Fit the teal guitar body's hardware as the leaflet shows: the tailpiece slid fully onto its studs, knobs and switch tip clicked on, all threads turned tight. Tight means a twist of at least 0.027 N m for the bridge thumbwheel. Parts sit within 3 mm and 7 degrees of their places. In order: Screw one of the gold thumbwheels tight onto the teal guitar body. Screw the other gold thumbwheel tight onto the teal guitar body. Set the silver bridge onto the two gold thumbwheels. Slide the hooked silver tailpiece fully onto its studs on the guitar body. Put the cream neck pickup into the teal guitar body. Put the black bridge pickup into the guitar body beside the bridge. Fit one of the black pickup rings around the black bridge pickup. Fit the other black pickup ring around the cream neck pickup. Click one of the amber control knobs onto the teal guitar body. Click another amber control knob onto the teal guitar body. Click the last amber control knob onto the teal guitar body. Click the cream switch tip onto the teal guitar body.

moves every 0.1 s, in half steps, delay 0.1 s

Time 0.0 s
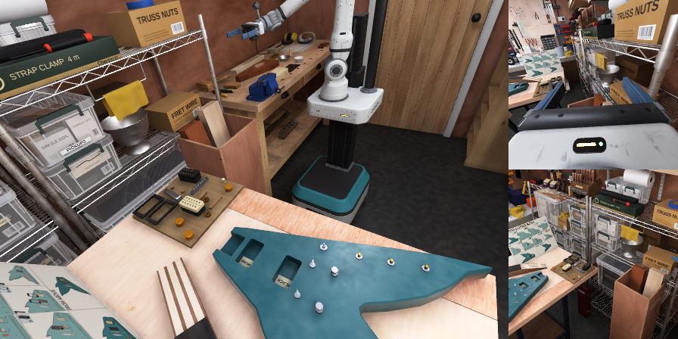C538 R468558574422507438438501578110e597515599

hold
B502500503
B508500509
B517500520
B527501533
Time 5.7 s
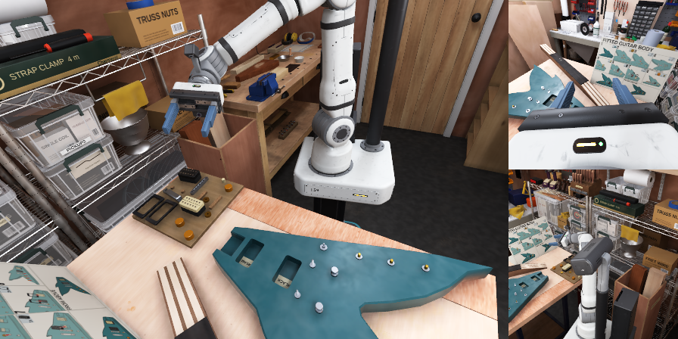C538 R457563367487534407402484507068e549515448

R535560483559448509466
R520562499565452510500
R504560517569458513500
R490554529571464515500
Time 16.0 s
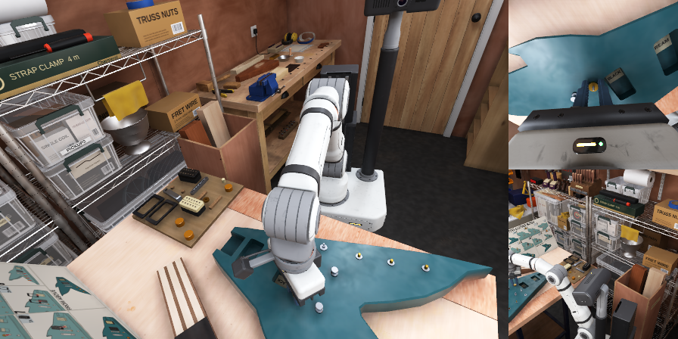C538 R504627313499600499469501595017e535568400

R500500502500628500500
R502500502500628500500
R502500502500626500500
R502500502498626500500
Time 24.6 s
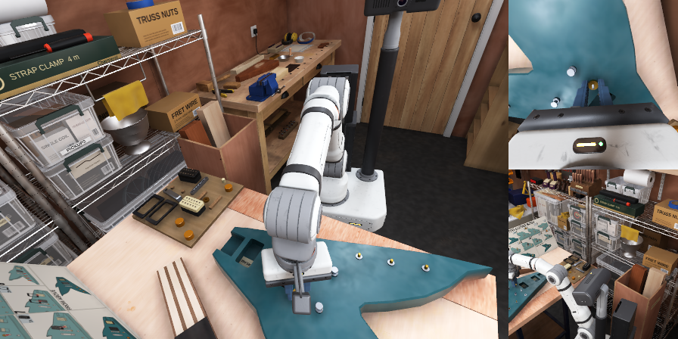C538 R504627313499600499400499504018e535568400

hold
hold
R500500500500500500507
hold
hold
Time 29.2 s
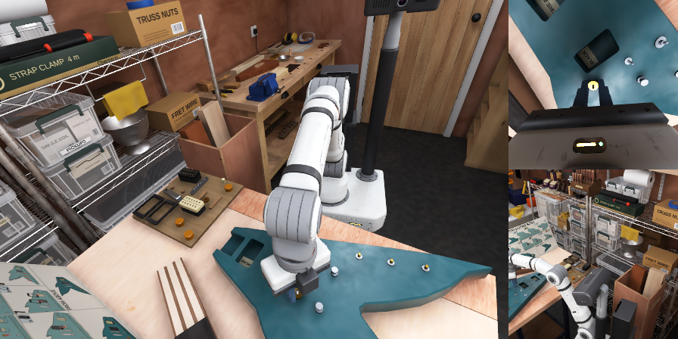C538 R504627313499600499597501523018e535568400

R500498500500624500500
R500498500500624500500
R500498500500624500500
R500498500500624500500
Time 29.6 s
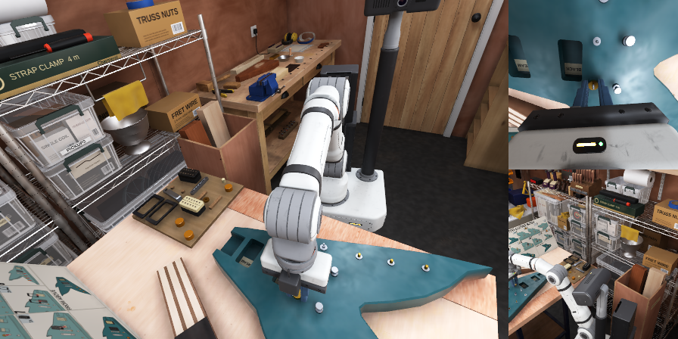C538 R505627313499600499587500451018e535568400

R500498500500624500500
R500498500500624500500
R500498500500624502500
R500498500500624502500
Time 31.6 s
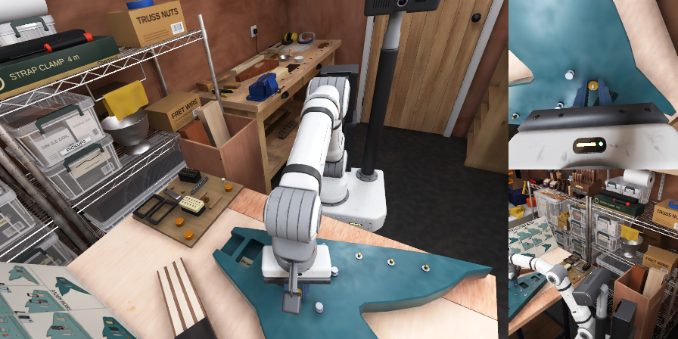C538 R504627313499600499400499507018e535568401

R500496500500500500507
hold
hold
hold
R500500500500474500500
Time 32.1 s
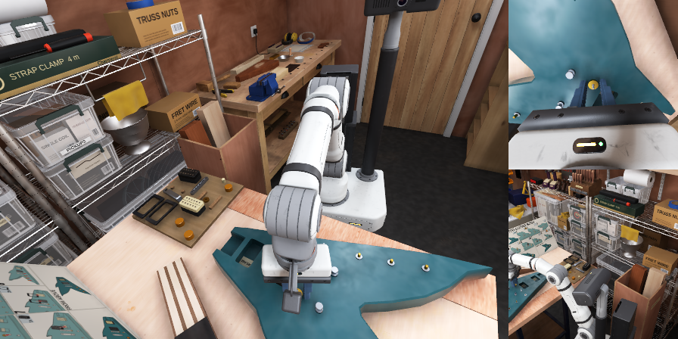C538 R504627313499600499400499507025e535568400

R500500500500428500500
R500500500500392500500
R500500500500378502500
R500500502500376502500
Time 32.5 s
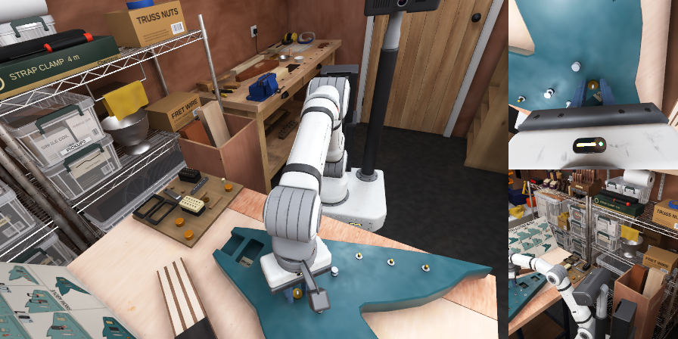C538 R504627313499600499410499457025e535568400

R502500502500376500500
R500500500502376500500
R500500500502376500500
R500498500500376500500
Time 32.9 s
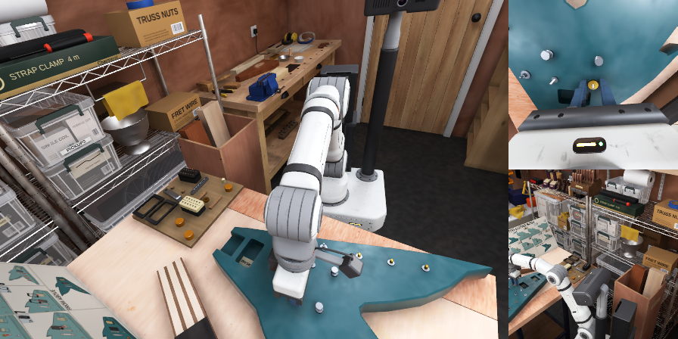C538 R505627313499600499484499401025e535568400

R500498502500378500500
R500500500500378500500
R500500500500376500500
R500500500500376500500
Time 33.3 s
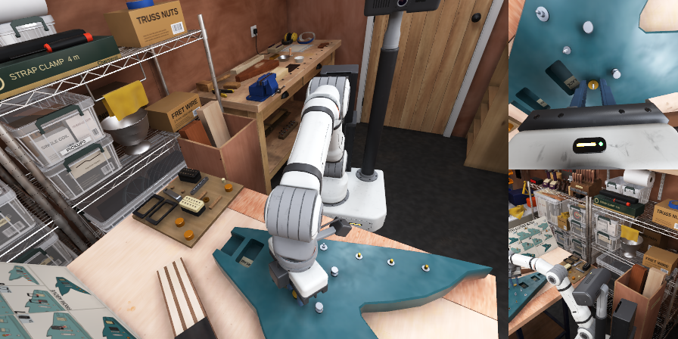C538 R505627313499600499564500423025e535568401

R500498500500376500500
R500500500500376500500
R500500500500376500500
R500500502500376500500
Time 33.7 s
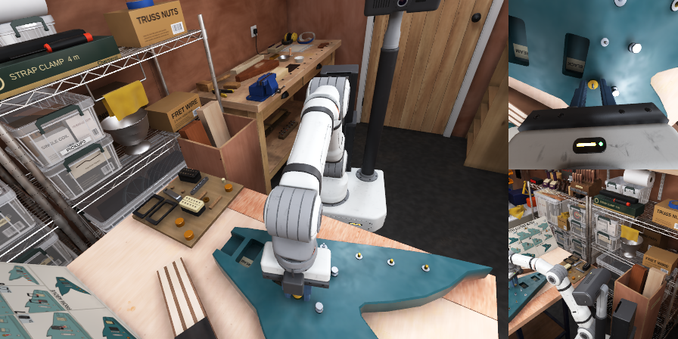C538 R504627313499600499600501498025e535568401

R500498500500376502500
R500500500500376502500
R500500500500376500500
R500500500502376500500
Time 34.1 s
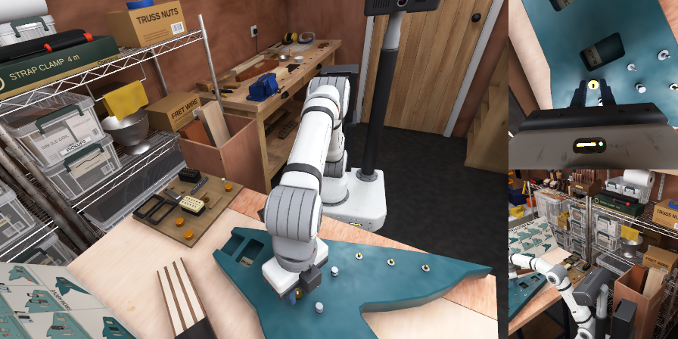C538 R505627313499600499567501575025e535568401

R500498500500376500500
R502500500500402500500
R500500502500448500500
hold
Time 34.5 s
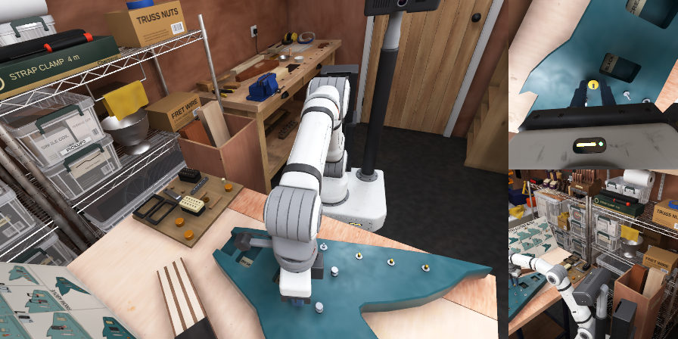C538 R505627313499600499508501600025e535568400

hold
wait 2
R500498500500500500491
hold
hold
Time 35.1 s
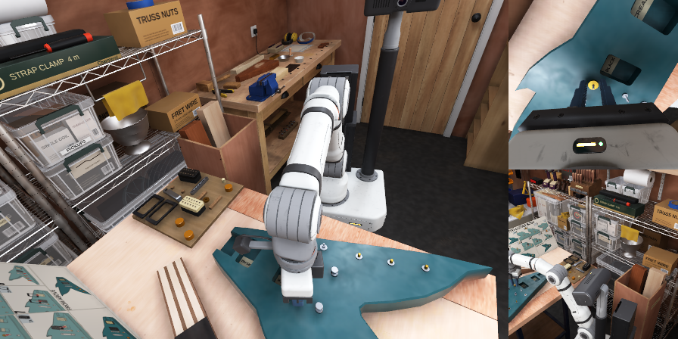C538 R504627313499600499507501600024e535568400

hold
R500500500500508500500
R500500500500548500500
R500500500500592500497
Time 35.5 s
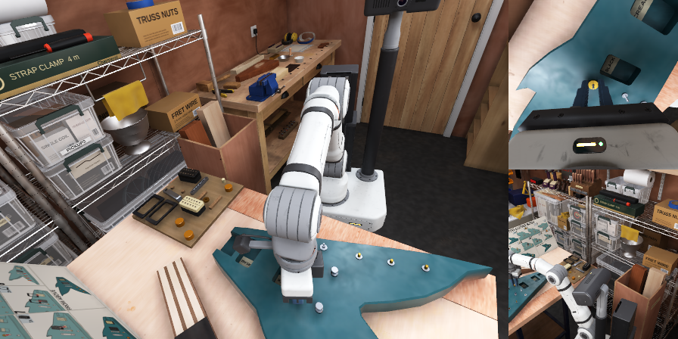C538 R504626313499600499509501600018e535568400

R500500500500618500500
R500500500500622500500
R500500500500624500500
R500500500500624500500
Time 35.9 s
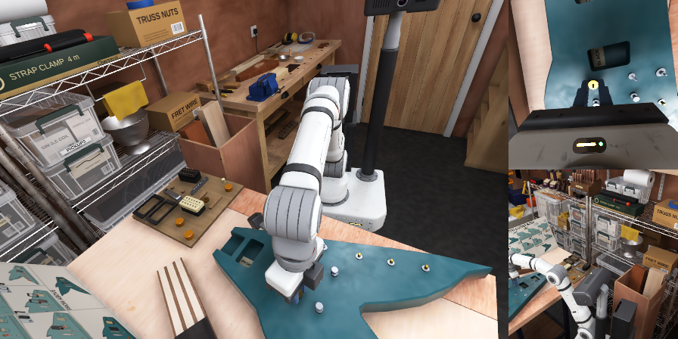C538 R504627313499600499572501570018e535568400

R500500500500624500500
R500500500500624500500
R500500500500624500500
R500500500500624500500
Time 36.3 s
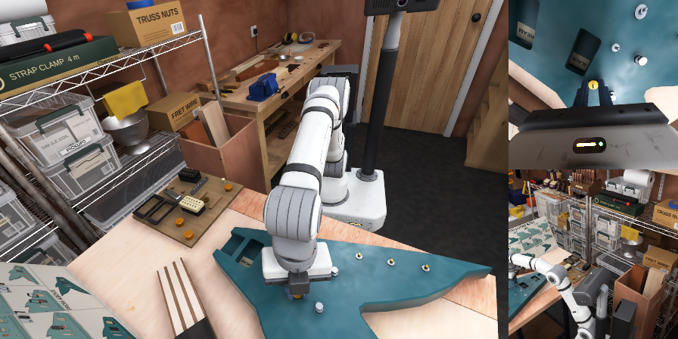C538 R504627313499600499600501491018e535568400

R500500500500624500500
R500500500500624500500
R500500500500624500500
R500500500500624500500
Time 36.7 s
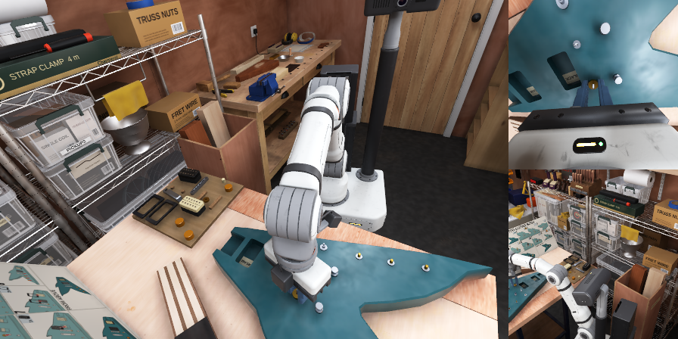C538 R505627313499600499558500419018e535568400

R500500500500624500500
R500500500500624500500
R500500500500624500500
R500500500500622500500
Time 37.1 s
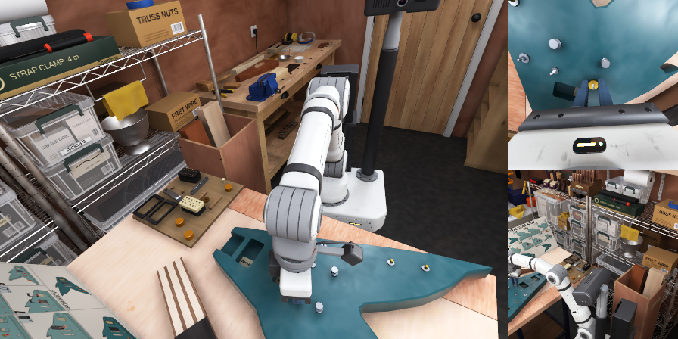C538 R505627313499600499477499403018e535568400

R500500500500622500500
R500500500500624500500
R500500500500626500500
R500500500500618500500
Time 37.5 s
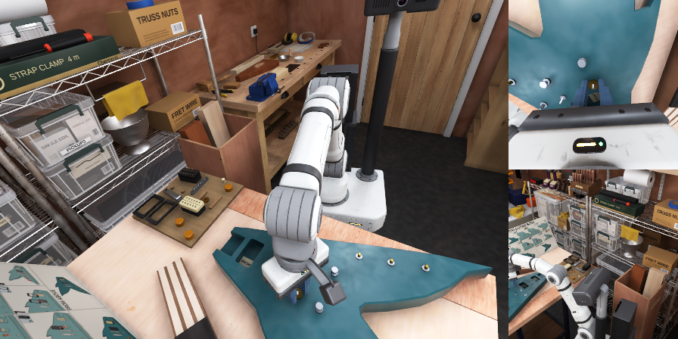C538 R505627313499600499412499453019e535568400

R500500500500576500500
R500500500500532500500
hold
hold
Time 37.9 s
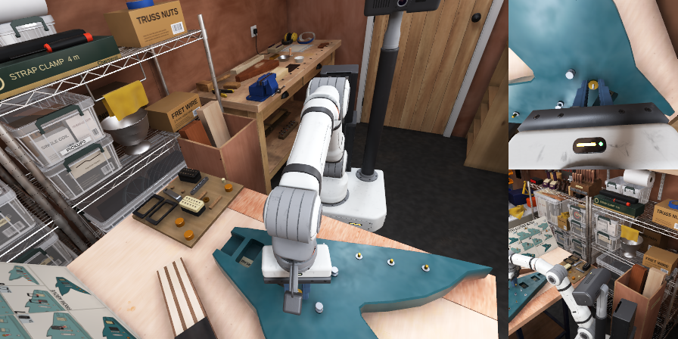C538 R505627313499600499400499507018e535568400

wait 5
R500502500500500500510
R500502500500500500505
hold
hold
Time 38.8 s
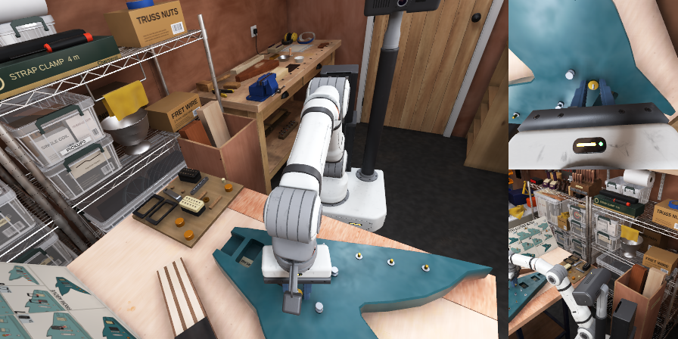C538 R504627313499600499400499507024e535568400

R500498502
hold
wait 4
R500472500
R497448506
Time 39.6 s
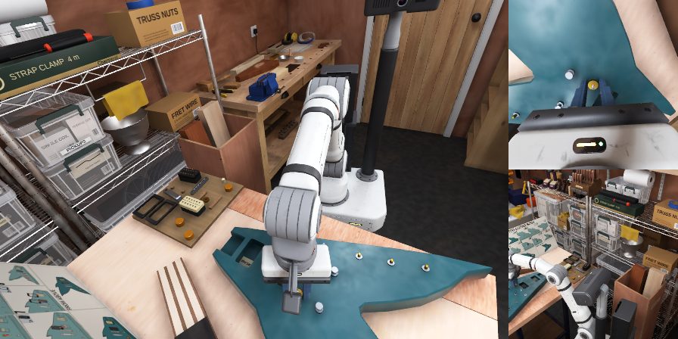C538 R504627313499600499400499507023e535568400

R477442531500494500500
R454458562500482500500
R439474584500462500500
R435488593500444500500
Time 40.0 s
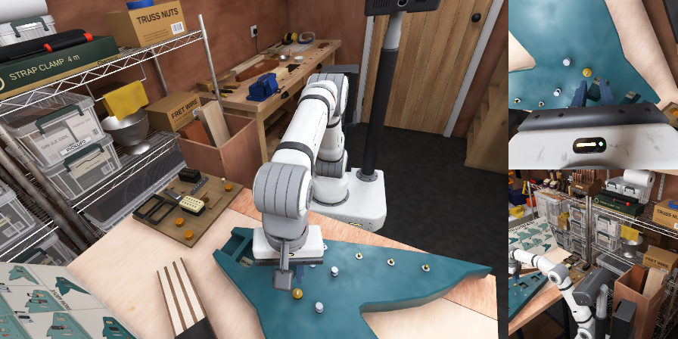C538 R499617321499600499400499499023e534564408

R433496593500434500500
R431500593500432500500
R433500593500432500500
R433502593500434500500
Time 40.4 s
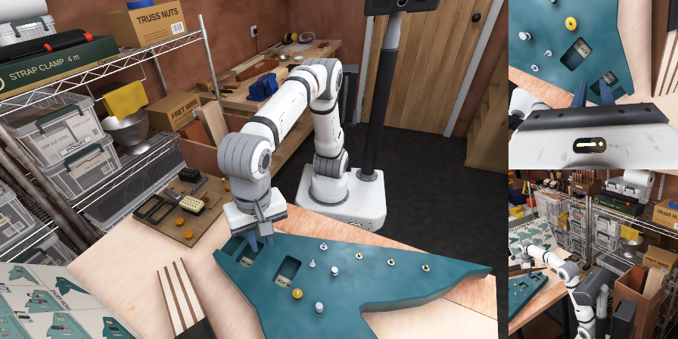C538 R487616337500600499408499461023e534560417

R431504593502434500500
R431506593502434500500
R433508591502436500500
R433508593500436500500
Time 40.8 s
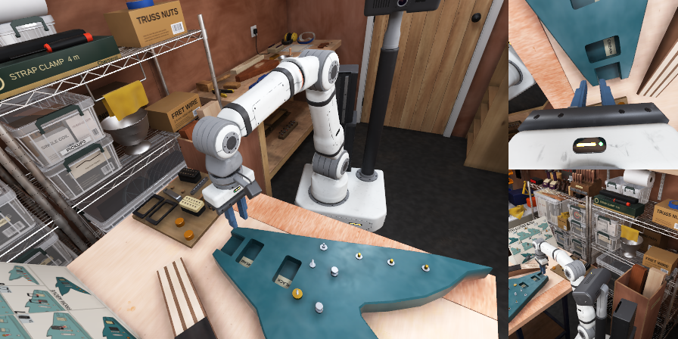C538 R473617356500600499435499424023e533558426

R433510593500436500500
R433512593500436500500
R433514591500438502500
R434518589500440502500
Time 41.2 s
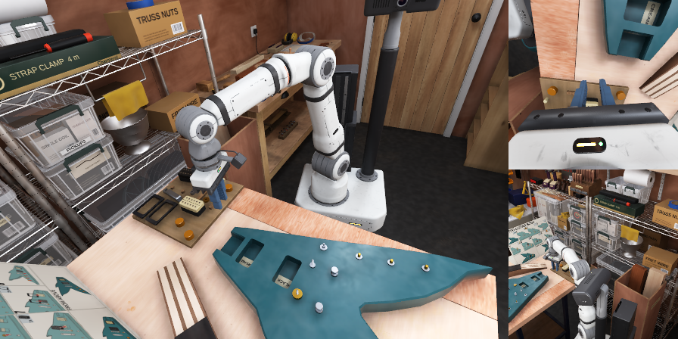C538 R458619377500600499479499402023e531557434

R441520582502456502500
R451522569502474500500
R466522547
R477520529
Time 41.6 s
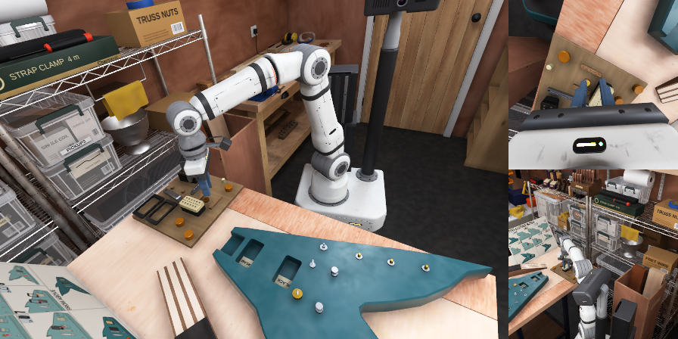C538 R448623391500600500504500400023e529557436

hold
R497502504
hold
hold
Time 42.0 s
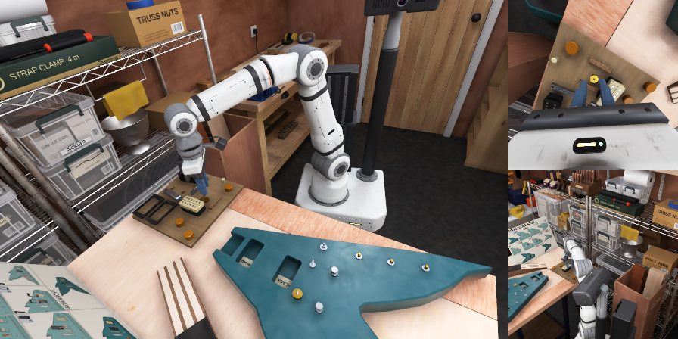C538 R445626395500600500505500400023e527558436

R500516498500502500500
R500532498
R500540498
R500538500
R500532500
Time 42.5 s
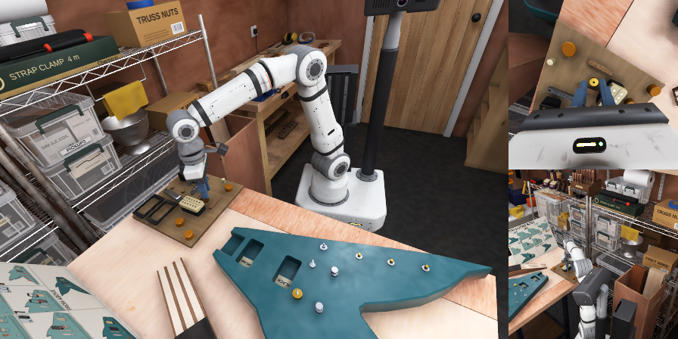C538 R445631394500600500504500400023e526558436

R500524500
R500514500
R500508500
hold
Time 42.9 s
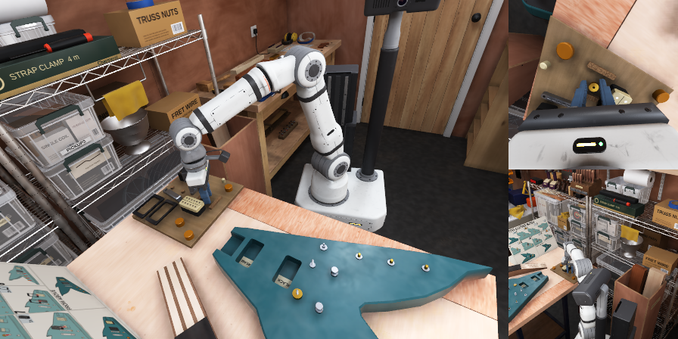C538 R445636394500600500504500400023e526558435

hold
hold
R500498500500500500477
hold
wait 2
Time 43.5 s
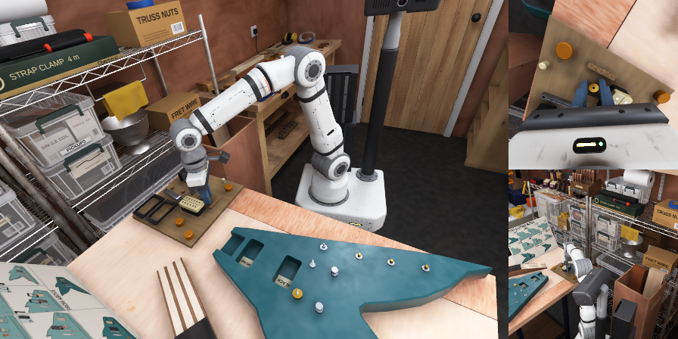C538 R445636394500600500504500400019e525558435

hold
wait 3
R500470500
R503440496500496500500
R521424481500482500500
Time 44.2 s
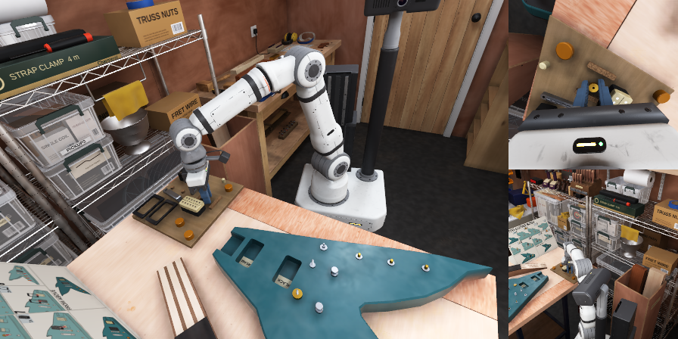C538 R445635394500600500504500400018e526558436

R540430462500464500500
R553448447500436500500
R557470444498412500500
R557486444498398498500
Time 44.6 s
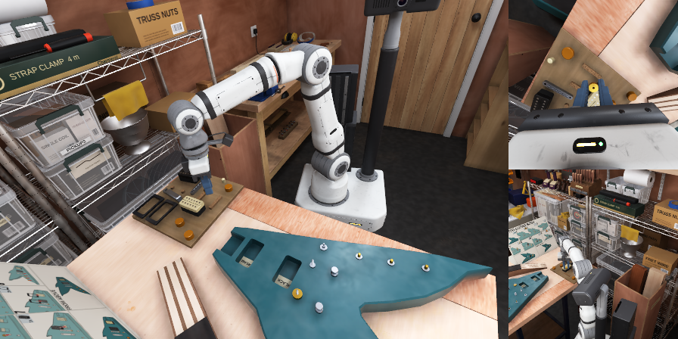C538 R453620387499600500536501407018e532557436

R557490446498394498500
R555490446500394500500
R553492445500396500500
R555492446500396500500
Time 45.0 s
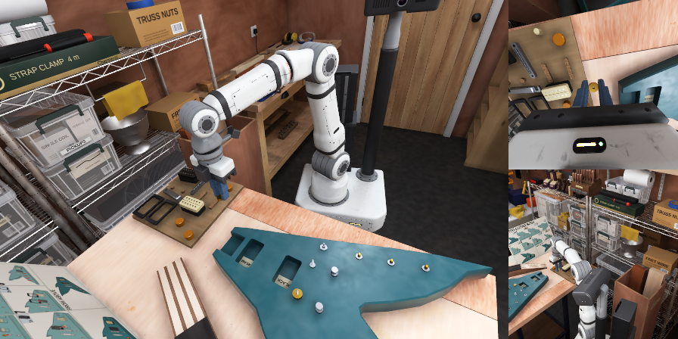C538 R463618377500600500585500447018e535556435

R553494447498396498500
R555494448498396498500
R555494448500396498500
R555496446500394500500
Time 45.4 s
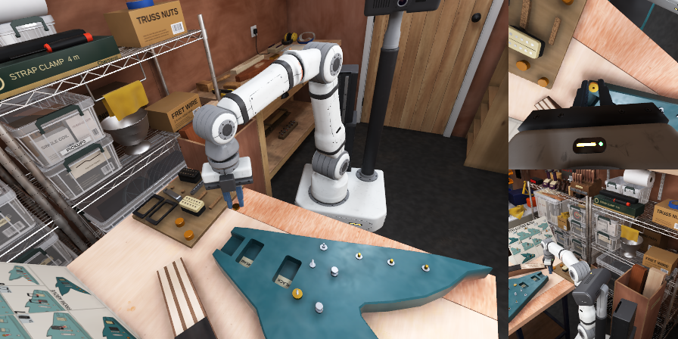C538 R475617365500600500597500525018e537556432

R553496445498394500500
R553498447498396500500
R555498448498396498500
R555498446500396498500
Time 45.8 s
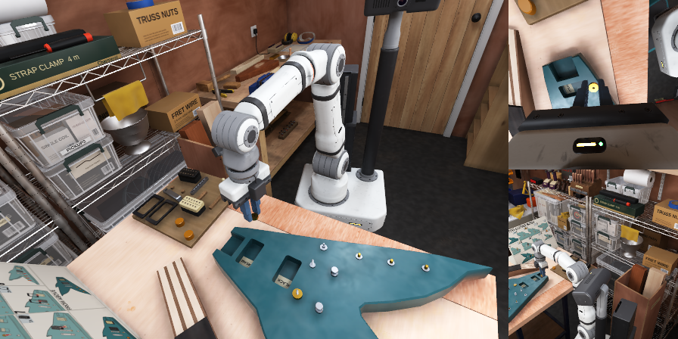C538 R485616355499600500563500578018e539556430

R555498446500396500500
R555500446498394500500
R557502448498394500500
R555504446498396498500
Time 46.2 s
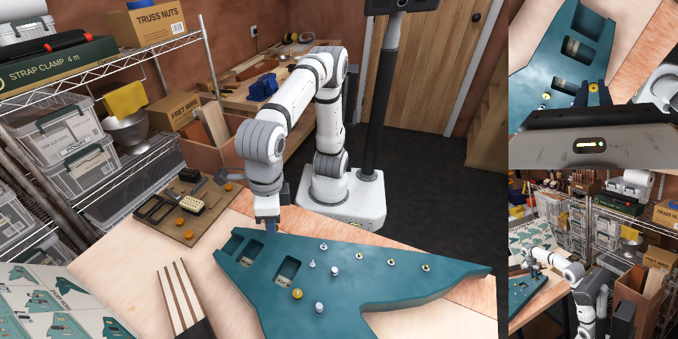C538 R496616344499600500495500600018e540557425

R555504446498398498500
R557506444498408498500
R557510446498422500500
R545516458500450500500
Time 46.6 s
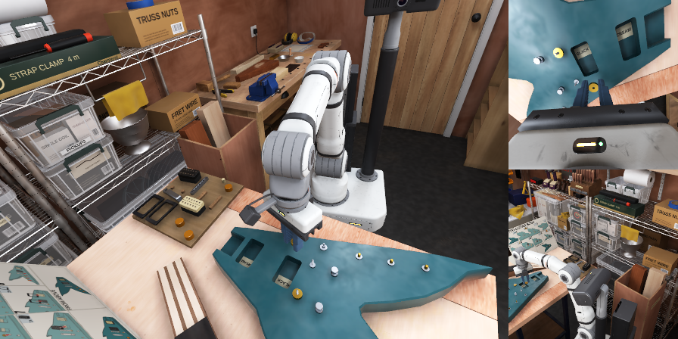C538 R507617333499600499432500573018e541559419

R528516474500476500500
R512510488498492500500
hold
hold
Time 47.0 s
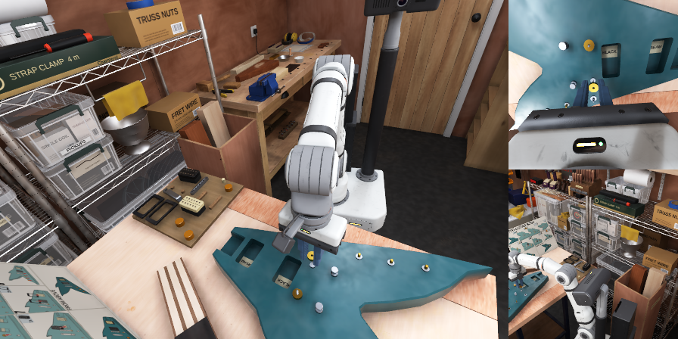C538 R513620327499600499416500555018e542560415

hold
hold
R500506502
R500514502
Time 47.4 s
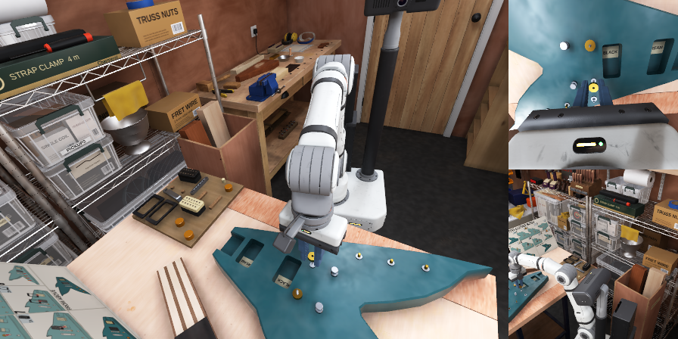C538 R513620327499600499416500554018e542560416

R500522502
R500524500
R500526500
R500524500498508500500
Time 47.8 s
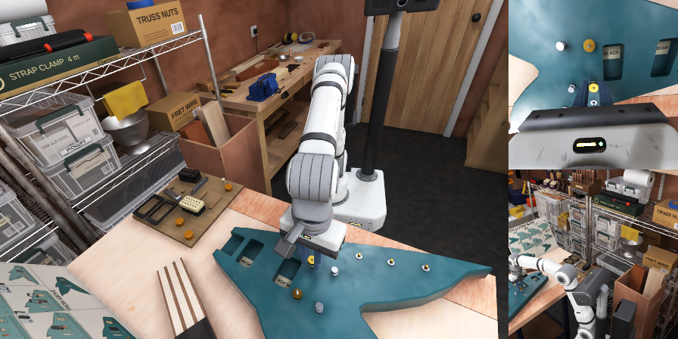C538 R513624327499600499416500555018e542560416

R498516502498550500500
R497504506500594500500
R497502508500622500500
R499502508500628498500
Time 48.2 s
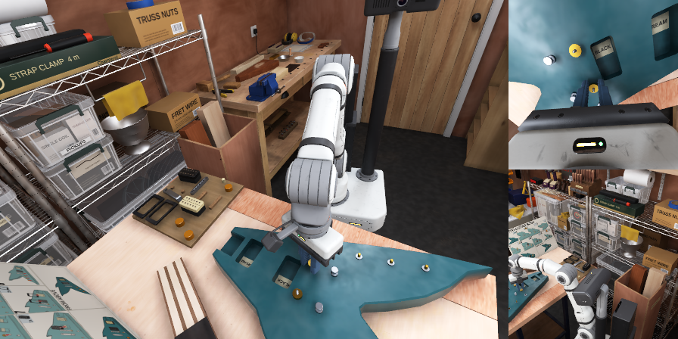C538 R513626327499600498446501584017e542560416

R501502508500628498500
R501502506500628498500
R503502507500628498500
R505502505498628498500
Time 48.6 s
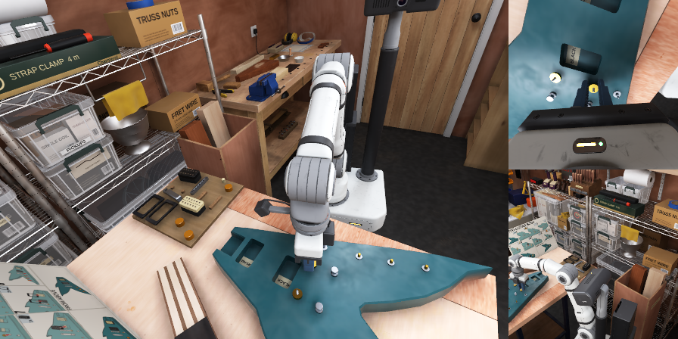C538 R513626329498600498530502595017e542559417

R506502503498630498500
R506502501500630498500
R506502499500628498500
R506502499498628500500
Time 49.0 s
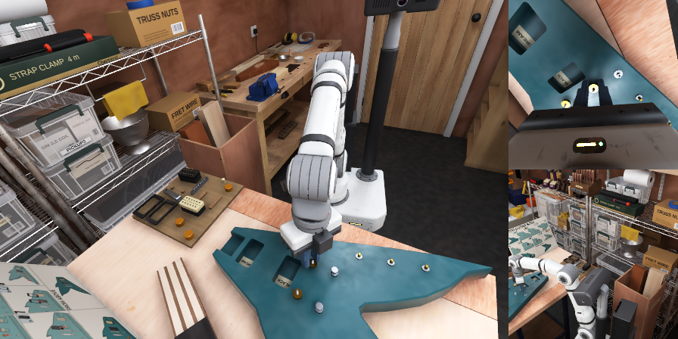C538 R514627330499600499596501527017e542559418

R507502497498630500500
R505502495498630500500
R505502495498628498500
R503502492498628498500
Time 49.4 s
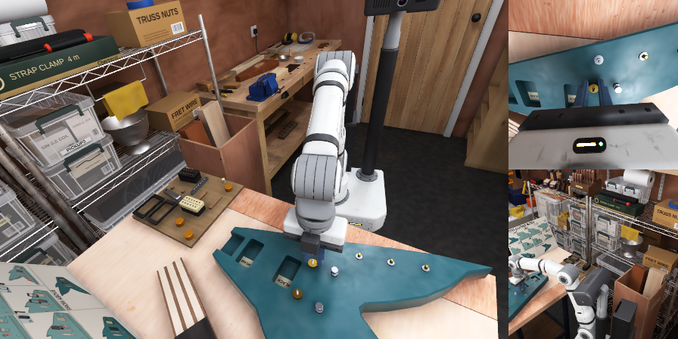C538 R515627330498600499588501452017e543559418

R501502492498628498500
R499502492498630500500
R497502491498630500500
R497502491498630500500
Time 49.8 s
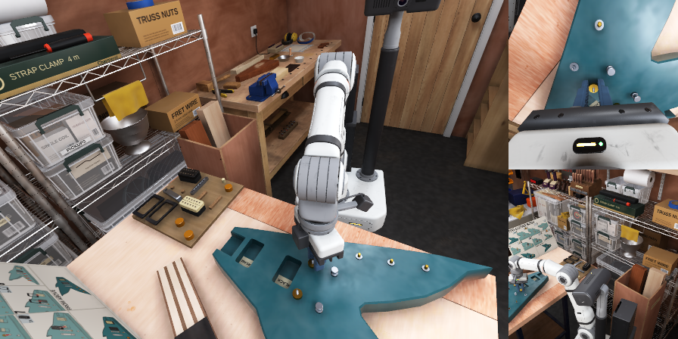C538 R516627329499600498507498400017e543559417

R495502493498628500500
R493500493498628500500
R493500495498628500500
R492500497498630500500
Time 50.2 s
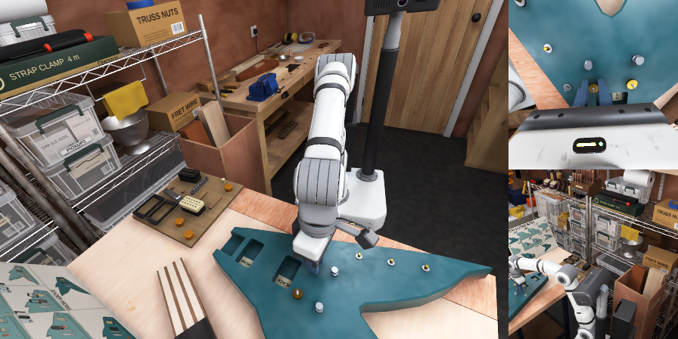C538 R516627327499600498428498431017e542560416

R490500498500630500500
R492500501500620498500
R494500501500580500500
hold
